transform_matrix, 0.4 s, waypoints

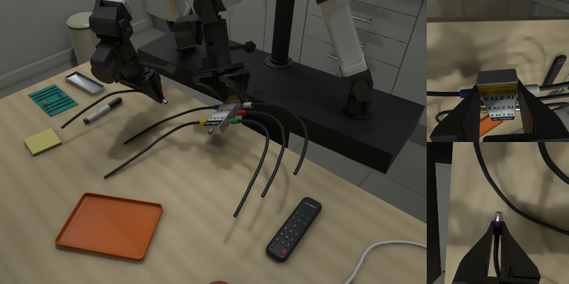R 351 -131 82, -32 4 -94, 94 7 -32, 12. L 266 58 110, 30 40 -86, -13 91 38, 50. Camera 909 522 656, -58 -49 -66, -63 78 -2
right matrix: -0.054 0.944 -0.325 0.351 0.997 0.070 0.038 -0.131 0.059 -0.322 -0.945 0.082; gripper: 0.012
left matrix: -0.944 -0.135 0.301 0.266 -0.002 0.915 0.404 0.058 -0.330 0.381 -0.864 0.110; gripper: 0.050

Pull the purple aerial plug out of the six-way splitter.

right matrix: -0.055 0.944 -0.324 0.351 0.997 0.070 0.036 -0.131 0.057 -0.321 -0.945 0.082; gripper: 0.007
left matrix: -0.944 -0.135 0.300 0.266 -0.001 0.914 0.407 0.059 -0.329 0.384 -0.863 0.110; gripper: 0.039
